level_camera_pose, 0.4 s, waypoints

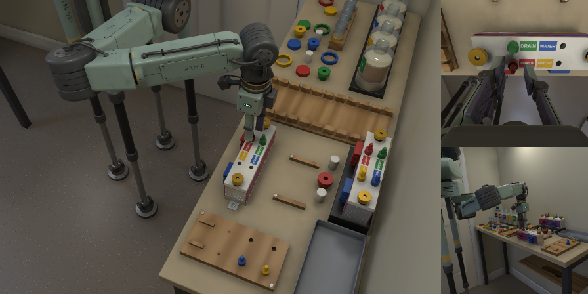R 70 774 669, 0 100 0, -39 0 -92, 28. Base. Camera 889, -1 78 62, 100 1 0
R518694417500600500461500408028 B500500500

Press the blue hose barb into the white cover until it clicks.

R516690400500600500460500408030
